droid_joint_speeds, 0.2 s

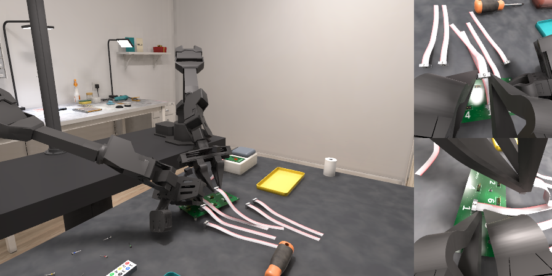R joints 45 58 55 48 36 88, 481 77 20, 12 73 -67, 94 13 31, 4. L joints 43 31 93 142 -21 48, 513 105 67, 60 -26 -76, -43 -90 -3, 17. Camera 944 -438 398, -62 73 -27, 76 65 0

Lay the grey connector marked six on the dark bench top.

[-0.03, 0.00, 0.00, 0.01, -0.01, 0.09, 0.94, -0.17, 0.30, -0.52, 0.73, -0.41, -0.72, 0.89]
